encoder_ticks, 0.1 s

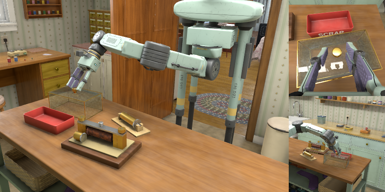R joints 13 106 86 105 -66 -100 78, 569 -482 957, 65 -15 -74, -23 -97 0, 44. Torso joints 614. Base. Camera 1394 254 1331, -84 -41 -36, -44 90 2
2198,3254,3028,3247,1300,911,2930,44,614,0,0,2048

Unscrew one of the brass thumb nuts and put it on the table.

2198,3262,3017,3242,1292,905,2938,44,614,0,0,2048
